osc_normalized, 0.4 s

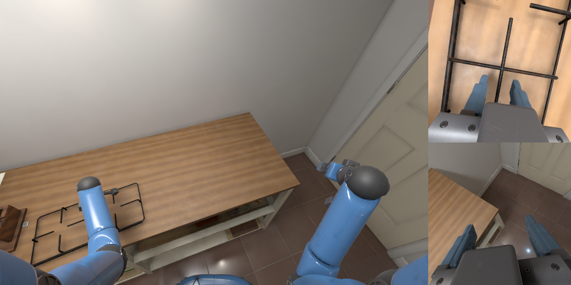R 439 -406 359, 57 -30 -77, -47 -88 0, 86. L 407 539 51, -14 31 -94, 91 40 0, 40. Base. Head 0 50. Camera 107 0 911, 64 0 -77, 0 -100 0

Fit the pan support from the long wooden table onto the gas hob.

[0.000, 0.000, 0.000, 0.000, 0.000, 0.000, -0.83, -0.017, 0.032, -0.100, 0.000, 0.000, 0.000, 0.14, 0.000, 0.000, 0.000, 0.000, 0.000]
